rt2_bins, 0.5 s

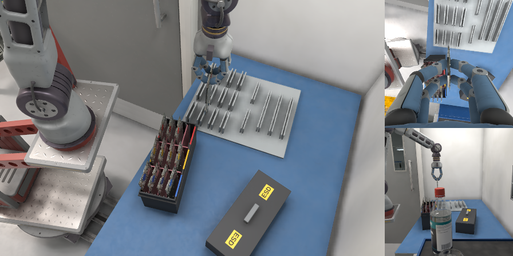R 729 100 308, -1 1 -100, 100 -9 -1, 0, tips 18 -8 146, 18 8 146, -18 8 146, -18 -9 146. Base. Camera 763 -469 916, -8 54 -84, 99 14 0

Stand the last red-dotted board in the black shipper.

0 96 72 143 128 129 140 255 128 128 128 128 128 128 128 128 128 128 128 128 128 128 128
